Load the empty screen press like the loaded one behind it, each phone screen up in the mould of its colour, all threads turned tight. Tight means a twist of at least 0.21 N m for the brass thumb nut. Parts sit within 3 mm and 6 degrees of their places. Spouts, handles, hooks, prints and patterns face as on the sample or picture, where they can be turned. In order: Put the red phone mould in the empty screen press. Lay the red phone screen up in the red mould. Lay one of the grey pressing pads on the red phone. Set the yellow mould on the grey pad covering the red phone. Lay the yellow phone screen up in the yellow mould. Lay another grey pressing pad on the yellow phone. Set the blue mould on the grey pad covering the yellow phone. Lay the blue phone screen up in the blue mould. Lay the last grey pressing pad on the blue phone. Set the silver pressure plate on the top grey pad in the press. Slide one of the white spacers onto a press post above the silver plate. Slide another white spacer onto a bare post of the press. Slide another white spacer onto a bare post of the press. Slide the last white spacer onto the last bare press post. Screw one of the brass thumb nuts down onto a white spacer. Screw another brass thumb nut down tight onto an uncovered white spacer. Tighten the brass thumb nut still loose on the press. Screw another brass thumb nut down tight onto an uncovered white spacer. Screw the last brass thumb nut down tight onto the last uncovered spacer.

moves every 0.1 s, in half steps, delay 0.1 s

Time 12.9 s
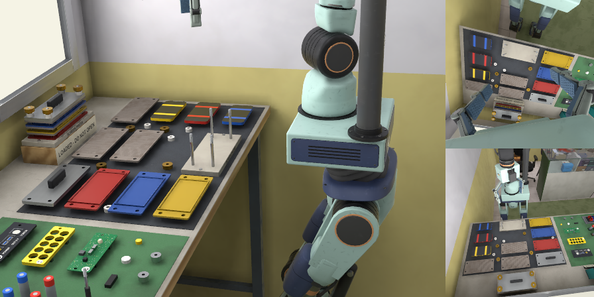C524 R475601669500600500522500402138e561528648

B502493503
B502496502
B501498502
hold
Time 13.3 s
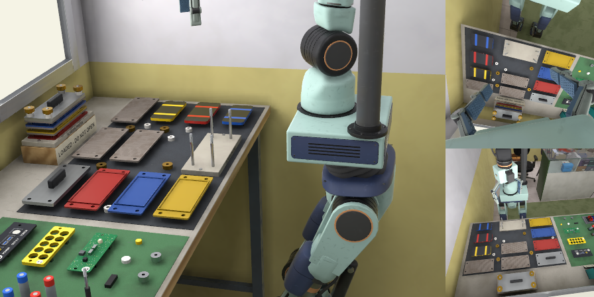C524 R475601671500600500523500403138e560528651

hold
hold
hold
R504520500500492500500
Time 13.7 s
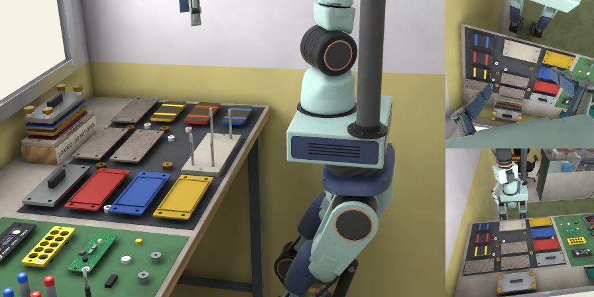C524 R474601671500600500523500403138e560528652

R509542499500482500460
R511560498500474500460
R511566498500468500461
R511566498500464500500
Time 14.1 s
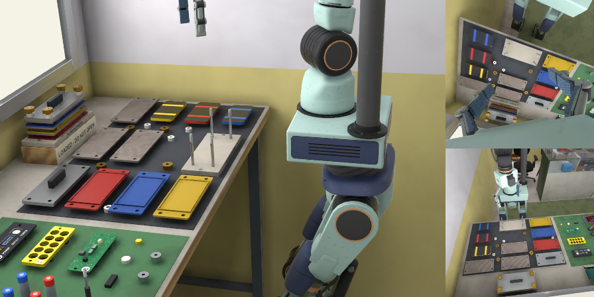C524 R476609670500600500535500406127e561528652

R511562498500464500500
R511562498500464500500
R511558498500466500500
R511556498500466500500
